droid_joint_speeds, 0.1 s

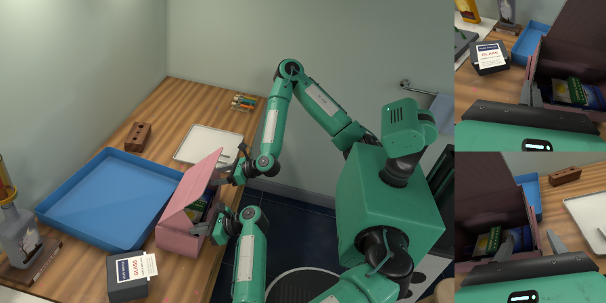R joints 119 28 -128 130 -145 76 123, 581 -121 132, 85 -4 -53, -6 -100 -2, 70. L joints 75 45 -81 130 -157 86 82, 595 144 133, 85 -4 -53, -3 -100 2, 2. Torso joints 485. Base. Camera 452 813 995, 9 -78 -62, -97 -20 11

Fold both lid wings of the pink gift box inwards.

[0.01, 0.01, 0.01, 0.02, 0.01, 0.01, 0.00, 0.34, 0.00, 0.00, 0.00, 0.00, 0.00, 0.00, 0.00, 1.00, 0.000, 0.000, 0.000, 0.00]
